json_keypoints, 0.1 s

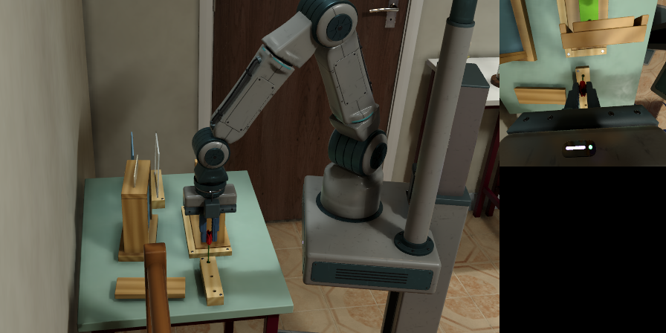R 388 194 99, 0 0 -100, -97 -24 0, 13. Camera 264 1414 993, 3 -86 -50, -100 -6 5
{"arm": {"points": [387.8, 194.8, 218.6, 404.1, 198.3, 98.6, 372.1, 190.4, 98.6]}}

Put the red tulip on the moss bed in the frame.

{"arm": {"points": [387.0, 194.6, 235.9, 401.2, 197.7, 116.0, 373.2, 190.7, 115.9]}}
